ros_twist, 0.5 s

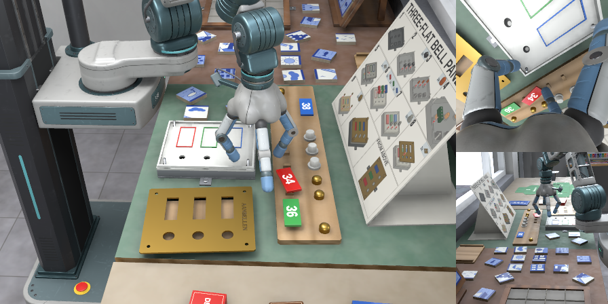R 432 -307 59, -1 1 -100, 98 19 0, 67, tips 0 -43 157, 124 0 138, 0 43 157, -124 0 138. Base. Camera 457 -1209 725, -7 80 -59, 100 7 -3

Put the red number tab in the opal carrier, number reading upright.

twist: {linear: {x: 0.114, y: -0.073, z: -0.015}, angular: {x: -0.01, y: 0.00, z: 0.21}}
gripper: {position: 0.067}
thumb: {thumb_x: 0.000, thumb_y: 0.000, thumb_z: 0.000}
index: {index_x: 0.000, index_y: 0.000, index_z: 0.000}
middle: {middle_x: 0.000, middle_y: 0.000, middle_z: 0.000}
ring: {ring_x: 0.000, ring_y: 0.000, ring_z: 0.000}
cmd_vel: {linear: {x: 0.000, y: 0.000}, angular: {z: 0.000}}
